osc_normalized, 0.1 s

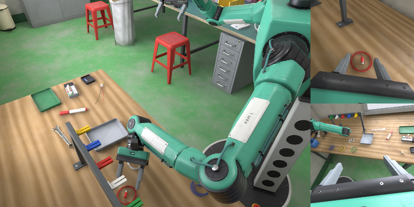R 556 -69 402, 14 79 -59, 97 -22 -7, 110. L 482 592 48, -9 80 -60, 99 10 -1, 62. Camera 239 944 785, 27 -70 -66, -94 -35 -1

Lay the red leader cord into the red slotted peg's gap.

[0.000, 0.000, 0.000, 0.000, 0.000, 0.000, -1.00, 0.002, 0.012, -0.013, -0.001, 0.001, 0.021, -0.13]
